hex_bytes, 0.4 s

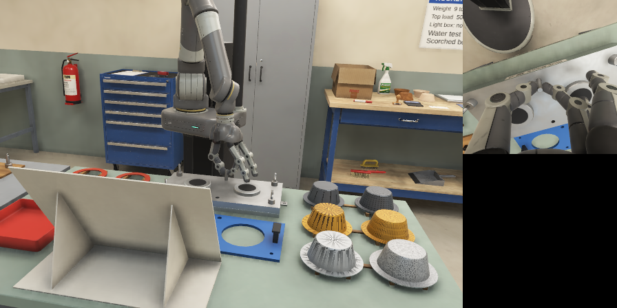R 1 476 1231, 6 100 -3, 86 -7 -50, 6, tips 0 -16 175, 30 96 176, 0 13 178, -30 96 176. Base. Camera 549, 1 32 95, 100 -4 0

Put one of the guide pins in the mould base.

7FE8067A7800800800F3480073C84680080080080091B87C800800800800800800
